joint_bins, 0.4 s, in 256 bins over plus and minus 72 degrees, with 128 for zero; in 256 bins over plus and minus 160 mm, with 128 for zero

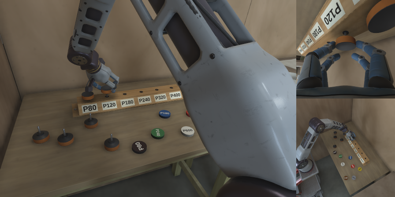R joints -17 44 94 -63 36 18, 969 71 91, 48 -40 -78, 64 77 0, 45, tips 18 -30 147, 18 32 147, -18 24 145, -18 -23 145. Torso joints 439. Camera 223 207 465, 79 -35 -50, -38 -92 6

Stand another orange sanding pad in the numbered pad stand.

128 130 128 125 127 132 61 128 128 128 128 128 128 128 128 128 128 128 128 128
